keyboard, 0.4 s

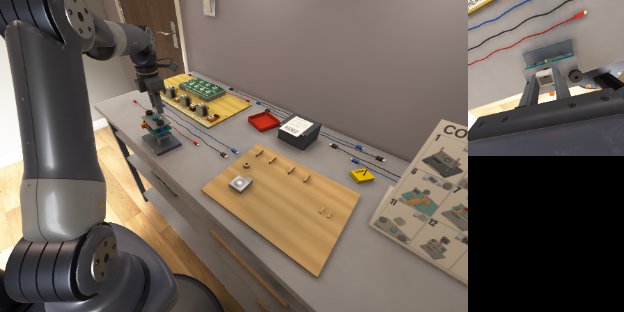R -274 382 681, 0 100 0, 65 0 -76, 27. Base. Camera 522, 0 67 74, 100 0 0

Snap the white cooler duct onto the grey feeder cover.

> d2 s1 x27
